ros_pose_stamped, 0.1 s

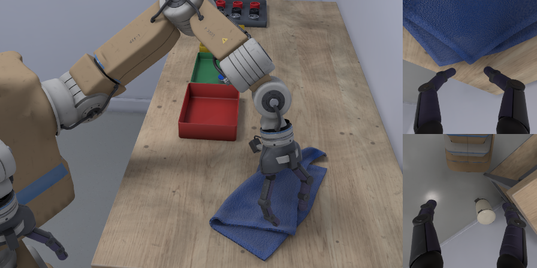R 283 22 968, 0 0 -100, 0 100 0, 126, tips 0 -74 146, 0 74 147. L 458 487 958, 34 -2 -94, 7 100 0, 55, tips 0 36 146, 0 -36 146. Camera 851 -51 1603, -63 51 -58, 63 78 0
right_pose: {position: {x: 0.2829, y: 0.0220, z: 0.9676}, orientation: {x: 0.000, y: -1.000, z: 0.001, w: 0.001}}
right_gripper: {position: 0.1261}
right_thumb: {thumb_x: 0.0000, thumb_y: -0.0744, thumb_z: 0.1461}
right_index: {index_x: 0.0000, index_y: 0.0736, index_z: 0.1467}
left_pose: {position: {x: 0.4576, y: 0.4869, z: 0.9580}, orientation: {x: 0.036, y: 0.984, z: -0.006, w: 0.175}}
left_gripper: {position: 0.0546}
left_thumb: {thumb_x: 0.0000, thumb_y: 0.0356, thumb_z: 0.1460}
left_index: {index_x: 0.0000, index_y: -0.0356, index_z: 0.1464}

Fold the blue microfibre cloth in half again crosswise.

right_pose: {position: {x: 0.2828, y: 0.0220, z: 0.9676}, orientation: {x: 0.000, y: -1.000, z: 0.001, w: 0.001}}
left_pose: {position: {x: 0.4567, y: 0.4882, z: 0.9533}, orientation: {x: 0.044, y: 0.984, z: -0.007, w: 0.174}}
left_thumb: {thumb_x: 0.0000, thumb_y: 0.0358, thumb_z: 0.1460}
left_index: {index_x: 0.0000, index_y: -0.0353, index_z: 0.1463}
